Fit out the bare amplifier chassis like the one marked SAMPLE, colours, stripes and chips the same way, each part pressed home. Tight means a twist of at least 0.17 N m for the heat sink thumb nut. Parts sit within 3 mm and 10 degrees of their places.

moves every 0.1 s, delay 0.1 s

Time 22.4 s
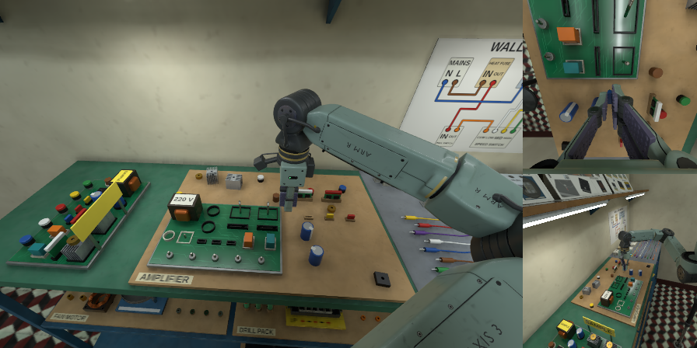C538 R515599345501600501507499600006e580554283 E504538

R443501474
R445501475
R449503477
R461511483
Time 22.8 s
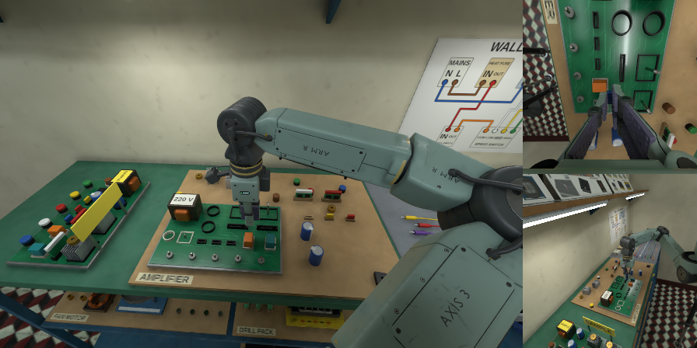C538 R491599334501600500507500600006e572548292 E504538

R476519489
R488519494
R496515498
R499508500
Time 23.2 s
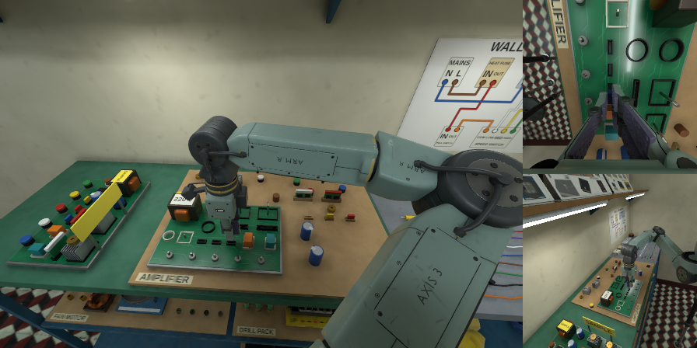C538 R482606329501600500507500600006e567547299 E504538

hold
hold
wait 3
R500501501
R500503501
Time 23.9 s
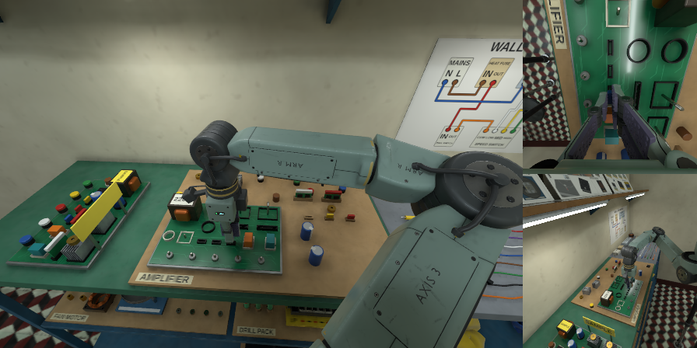C538 R482608330500600500507500600006e567548300 E504538

R500505501
R500506500
R500506500
R500507500
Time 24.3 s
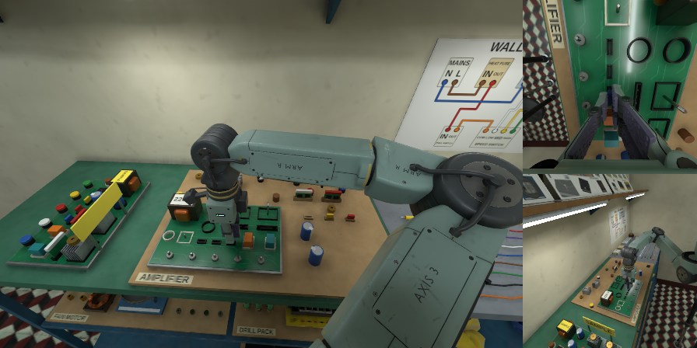C538 R482609330500600500507500600006e567549300 E504538

R500509500
R500510500
R500510500
R500508500
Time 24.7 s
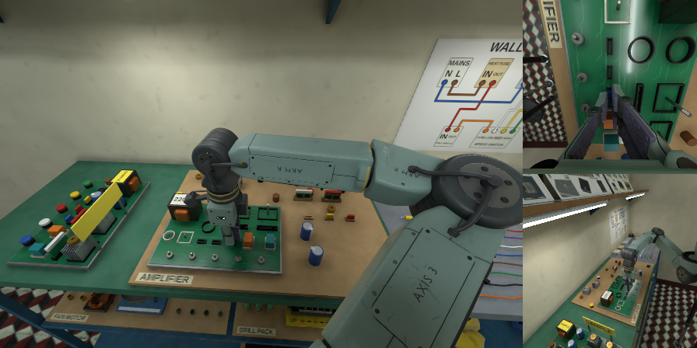C538 R482611330500600500507500600006e567550300 E504538

hold
R500509500
R500508500
R500504500
R500499500
R500498500
hold
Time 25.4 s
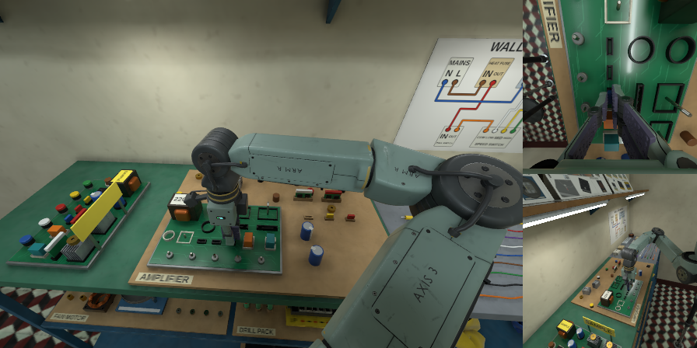C538 R482611330500600500507500600006e567549300 E504538

hold
R500499500500500500511
hold
hold
hold
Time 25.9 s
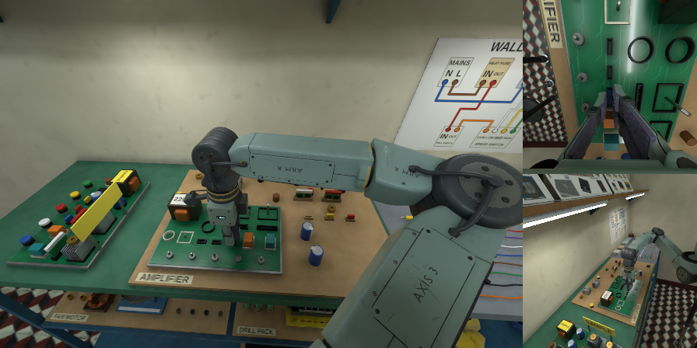C538 R482611330500600500507500600012e567549300 E504538

R500500500
hold
R500496500
R500489500
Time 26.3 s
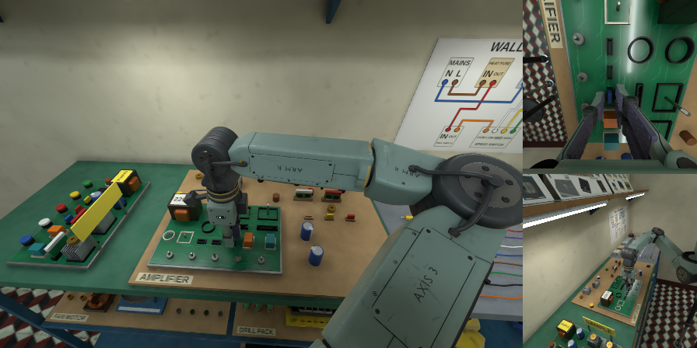C538 R482610330500600500507500600017e567549300 E504538

R503483501500500500506
R507479502
R518483505
R531492509
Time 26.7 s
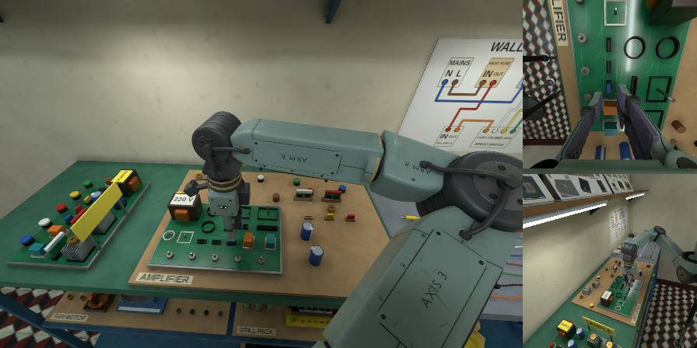C538 R484603330500600500507500600023e568547298 E504538

R544498512
R553500514
R558501515
R561501516
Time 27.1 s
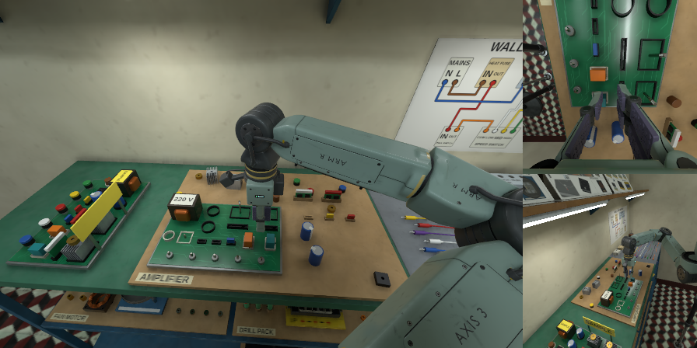C538 R504602336500600500507500600023e577552287 E504538

R560500516
R559500516
R558500516e508497475
R559501517e505489476
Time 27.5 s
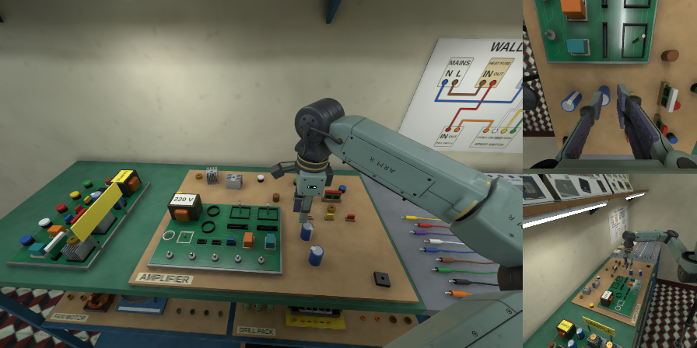C538 R530602343499600500507500600023e585558274 E504538

R560501516e504496482
R558502516e504505490
R550508514
R539517511
